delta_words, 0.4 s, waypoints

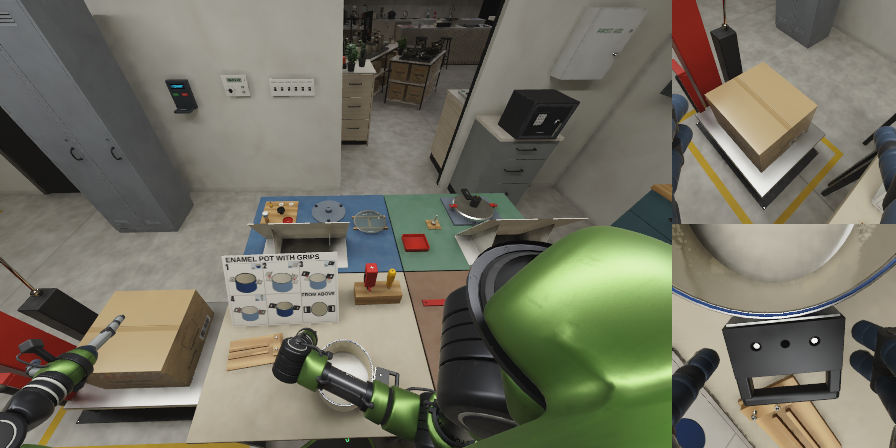R -91 857 243, -3 100 -1, -27 -2 -96, 94, tips 0 -56 145, 12 55 147, -12 55 147. L -580 582 197, -59 53 61, 71 0 70, 126, tips 0 75 145, 12 -74 147, -12 -74 147. Base. Camera 1848, 0 71 71, 100 0 0

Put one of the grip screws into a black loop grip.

R up 11 open 2t500499500i500501500m500501500 L right 0 B500500500
